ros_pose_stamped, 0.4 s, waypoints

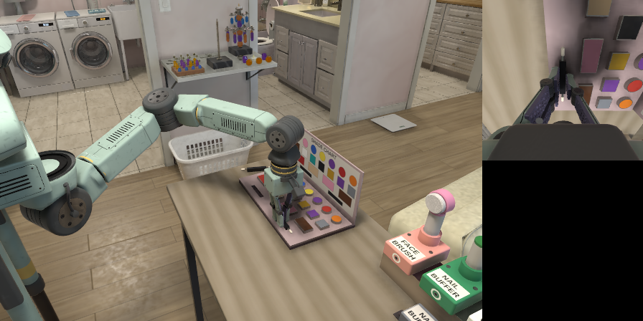R 700 -223 876, 0 0 -100, 97 -22 0, 10. Base. Camera 201 -755 1492, 49 70 -52, 81 -59 -3
pose: {position: {x: 0.7000, y: -0.2229, z: 0.8758}, orientation: {x: 0.782, y: 0.623, z: 0.000, w: 0.001}}
gripper: {position: 0.0101}
base: {forward: 0.0000, left: 0.0000, turn_left: 0.000}

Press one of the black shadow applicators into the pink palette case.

pose: {position: {x: 0.7015, y: -0.2227, z: 0.8757}, orientation: {x: 0.782, y: 0.623, z: -0.001, w: -0.002}}
gripper: {position: 0.0204}
base: {forward: -0.0002, left: 0.0001, turn_left: 0.000}
